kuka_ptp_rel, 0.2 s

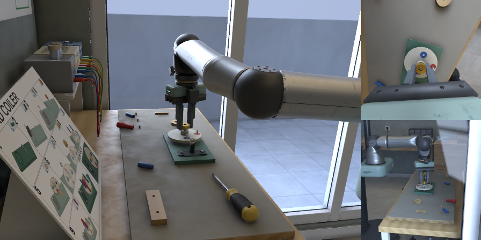R joints 0 87 -95 86 -93 -95 -16, 480 -391 81, 0 0 -100, -94 -34 0, 25. Torso joints 456. Base. Camera 702 558 429, -20 -92 -32, -98 20 3

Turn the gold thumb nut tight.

PTP_REL {A1 -0.05, A2 -0.12, A3 -0.17, A4 -0.01, A5 -0.23, A6 -0.18, A7 22.71}
GRIP(0.1)
SET_torso({t1 -2.1})
